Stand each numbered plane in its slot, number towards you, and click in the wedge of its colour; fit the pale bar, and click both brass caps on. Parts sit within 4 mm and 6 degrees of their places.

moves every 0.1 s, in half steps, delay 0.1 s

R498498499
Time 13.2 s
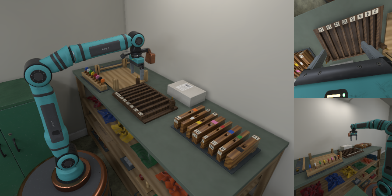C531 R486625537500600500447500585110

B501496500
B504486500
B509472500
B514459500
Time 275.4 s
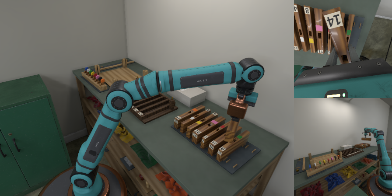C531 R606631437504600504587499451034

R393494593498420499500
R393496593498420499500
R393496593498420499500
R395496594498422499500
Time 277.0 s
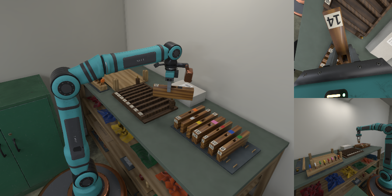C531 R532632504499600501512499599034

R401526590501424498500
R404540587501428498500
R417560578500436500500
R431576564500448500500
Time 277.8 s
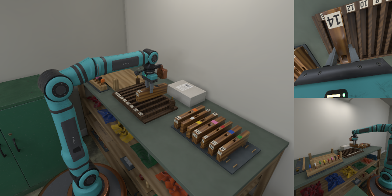C531 R505650529499600499442500582034

hold
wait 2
R499496497501500498500
hold
hold
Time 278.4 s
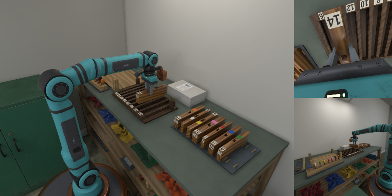C531 R505652529499600499442500581034

hold
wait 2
R502504501501502498500
R504516502502502496500
R503532503502502494500
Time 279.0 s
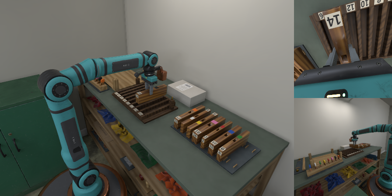C531 R505652529499600500442500581034

R503542503502500494500
R502546501
R502546501
R500542500503500499500
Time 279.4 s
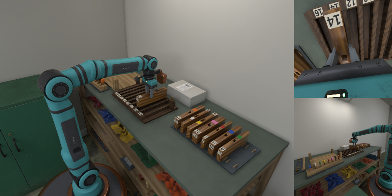C531 R506659530502600500442501582034

R498536499
R499526497
R499518497
hold
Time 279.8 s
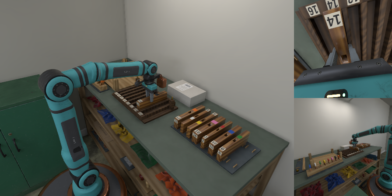C531 R506667530502600501442500582034

R500500500
hold
hold
R498498499501500498510
R498498499500500500508
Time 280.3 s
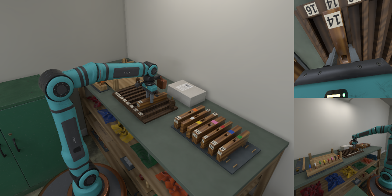C531 R506668530502600501442500582034

hold
hold
R499488497
R499472497
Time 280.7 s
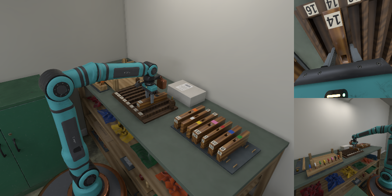C531 R506668530502600501442500582042

R499450497
R499432497
R512430488
R538442473
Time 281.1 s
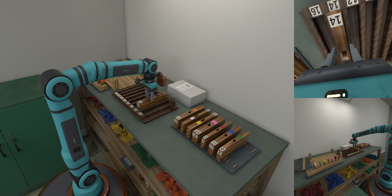C531 R506662530502600501442500582042

R570460454
R594476438
R609484427
R614490422
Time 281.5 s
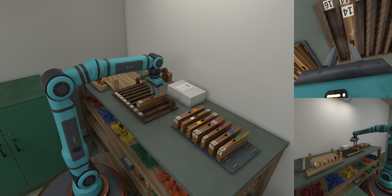C531 R516653523502600501442500582042

R615492423
R615496423
R615498423
R615500423
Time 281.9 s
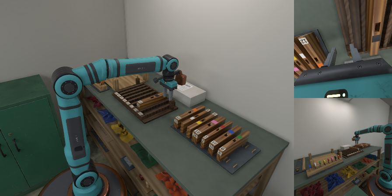C531 R537652510501600502442499582042

R615504425
R612508426
R597514437
R570518454
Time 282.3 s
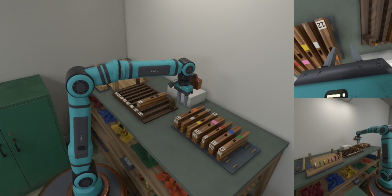C531 R557653497501600502442499582042

R540516473
R516508487
hold
hold
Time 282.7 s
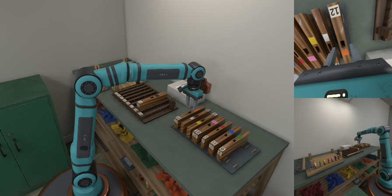C531 R567656490501600502442500582042

hold
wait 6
R498520504499500502500
R500544504497500503500
R500562504
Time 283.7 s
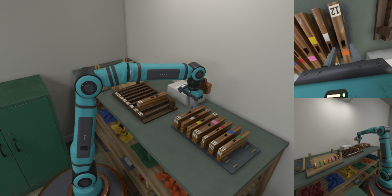C531 R567656490502600501442500582042

R498560504
R497548501
R497536501
R498522499
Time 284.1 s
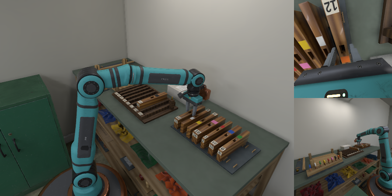C531 R568667491500600500442500582042

hold
hold
R497496501500500500460
R497496501500500500460
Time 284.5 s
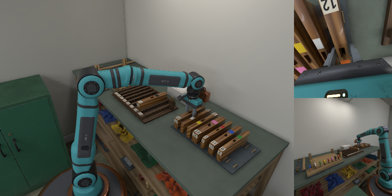C531 R568670491500600500442500582042

R497496501500500500464
hold
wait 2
R497480501
R497458501
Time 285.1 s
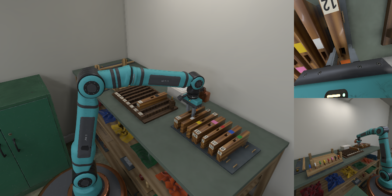C531 R568670491500600500442500582031

R496422498
R493394501
R473382517
R451390538
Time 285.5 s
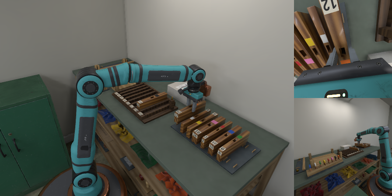C531 R567657491500600500442500582031

R425410559
R411426571
R402440578
R398448581503500499500
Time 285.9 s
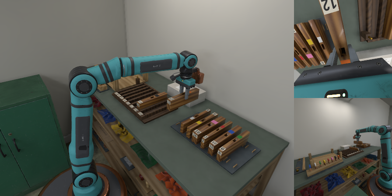C531 R555642501500600499442501582031

R397456584
R394462585
R394466585
R394472585
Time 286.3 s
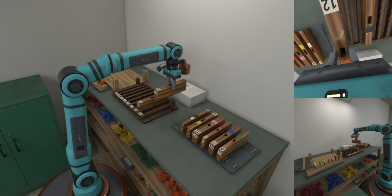C531 R537635516501600500442500582031

R393480587
R391492586501500498500
R394510585
R398530581
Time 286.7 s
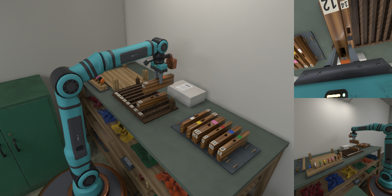C531 R518632531502600500442501582031

R419564568502500501500
R439586552
R463584530
R481566514
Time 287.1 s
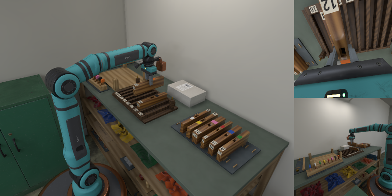C531 R504644543502600501442501582031

R495536502
hold
hold
hold
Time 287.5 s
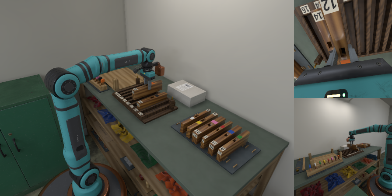C531 R503651544502600501442500582031

hold
hold
R499496497
R500496496
hold
R500496496
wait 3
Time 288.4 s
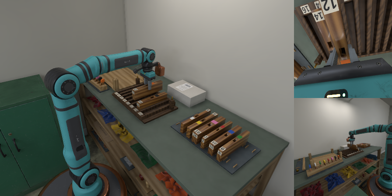C531 R503651544502600501442500582031

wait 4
R501508498
R501520498499500502500
R501540498
R499552497
R499556497499500502500
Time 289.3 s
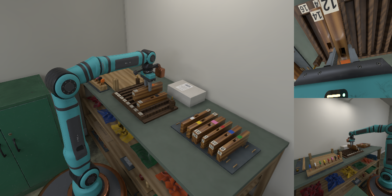C531 R504655544501600500442500582031

R498550499
R498542499
R498536499
R499526497
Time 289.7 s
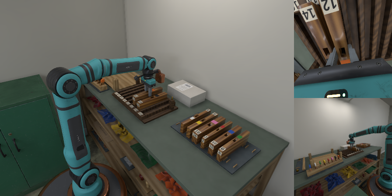C531 R504665544500600500442500582031

R501518498
hold
hold
R498498499
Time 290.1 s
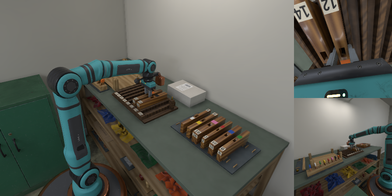C531 R504669544500600500442500582032

hold
hold
R499500497500500500510
R499498497500500500507
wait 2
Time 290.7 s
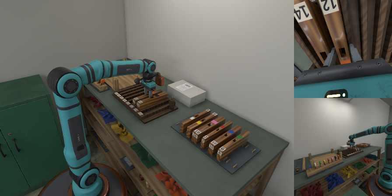C531 R504669544500600500442500582038

R498488499
R498472499
R498452499
R499432497
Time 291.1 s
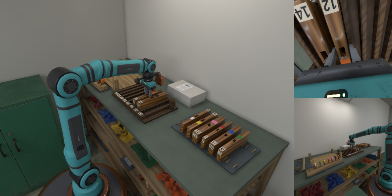C531 R504668544500600500442500582038

R511430485
R534438467
R559456443
R582470424
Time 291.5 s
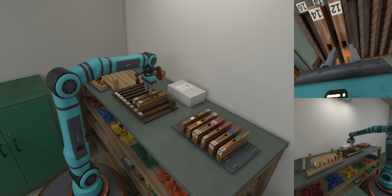C531 R506657542500600500442500582038

R594478412501500498493
R600482408
R603486407
R603490407
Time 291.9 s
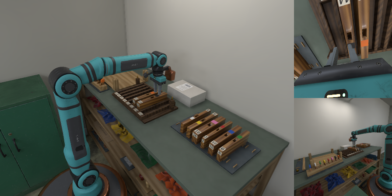C531 R521652528500600501442500582031

R605490408
R603492407
R603492407
R603496407
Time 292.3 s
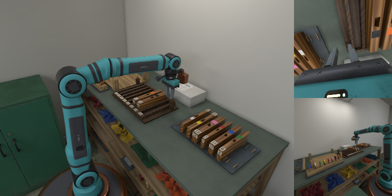C531 R540650512500600501442499582031

R603496407
R603500407
R600506408
R599514412
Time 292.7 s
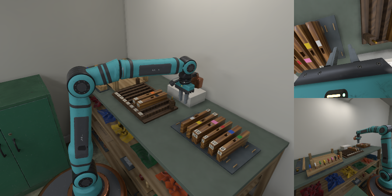C531 R558650495500600501442499582031

R584524425499500497500
R557530448
R530526471
hold
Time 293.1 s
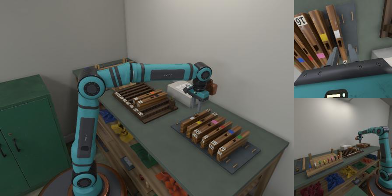C531 R574654482501600501442500582031

hold
hold
hold
hold
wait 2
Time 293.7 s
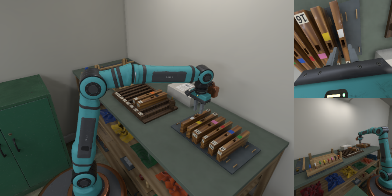C531 R575656480501600500442500582031

R497498503
hold
R497496503
hold
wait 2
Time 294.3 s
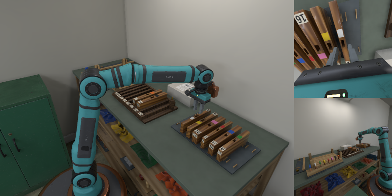C531 R575656481501600500442500582031

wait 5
R496522500499500502500
R496544500
R496560500499502502500
R497558501
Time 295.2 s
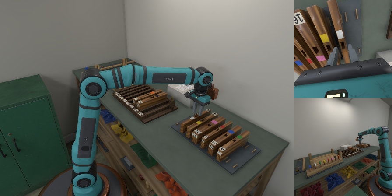C531 R575661481500600500442500582031

R497548501
R497538501
R498520499
R498508499
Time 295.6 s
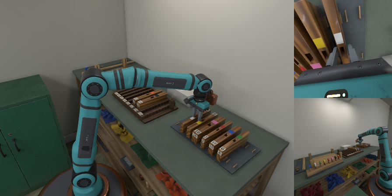C531 R575670481500600500443500582031

hold
R497498501500500500469
hold
hold
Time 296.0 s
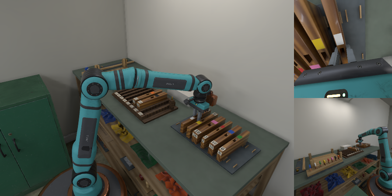C531 R575670481500600500443500582021

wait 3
R497480501
R497460501
R496424500
R492396503500496500500
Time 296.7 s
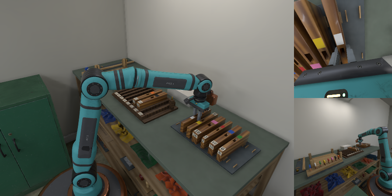C531 R575668481500600500443500582021

R480380517500484500500
R461386536500468500500
R441406557500448500500
R425426574500434500500
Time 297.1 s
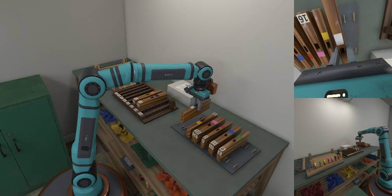C531 R572650483500600500436500577021

R414446585500424500500
R410460590500420500500
R407474591500418500500
R406482593500416500500
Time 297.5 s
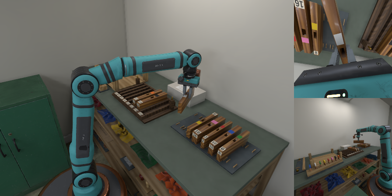C531 R558639497501600500410501543021

R406488593500416500500
R405490594500416500500
R408494593500416500500
R406494593500416500500
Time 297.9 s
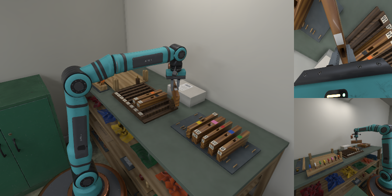C531 R544637511501600499400501499021

R406496593500416500500
R406494593500416500500
R408494593500416500500
R408496593499416502500
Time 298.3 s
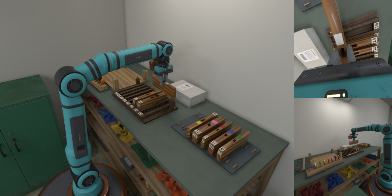C531 R526636530502600500417502444021

R408496593499416502500
R408496593499416502500
R406496593500416500500
R408500593500416500500
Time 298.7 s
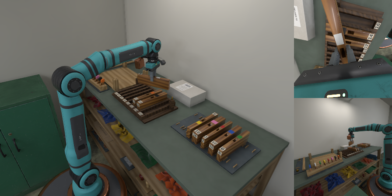C531 R510636546502600500456501410021

R408504593500416500500
R408510593499416502500
R409518592499418502500
R410528590500420500500
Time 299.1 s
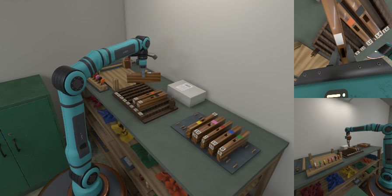C531 R494637563502600500506500400021

R421544579500428500500
R434558568500438500500
R458560543499460502500
R477550523502478501500
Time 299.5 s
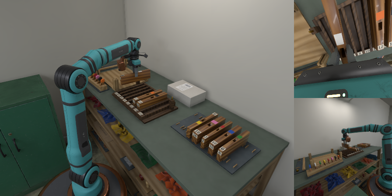C531 R479644578502600500550499413021

R491528505
hold
R499500497500500500500
hold
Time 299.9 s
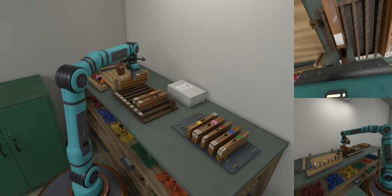C531 R477651581502600501558500418021

hold
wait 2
R502494494
hold
hold
